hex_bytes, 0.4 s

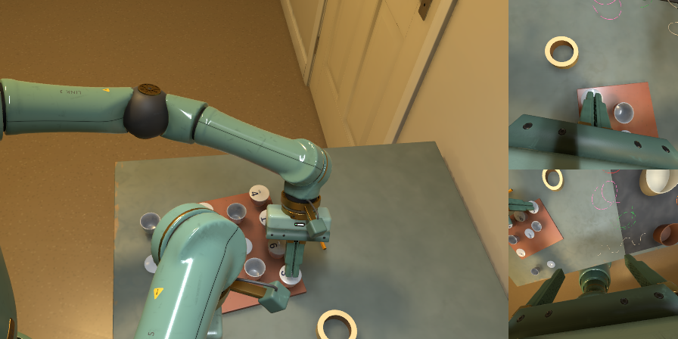R -19 670 262, 0 100 0, 8 0 -100, 110. L 138 888 468, -1 87 -49, -100 0 2, 2. Camera 951, 6 79 62, 100 -8 0

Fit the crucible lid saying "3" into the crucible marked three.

8008008008008008000007F1809816800800800FFF
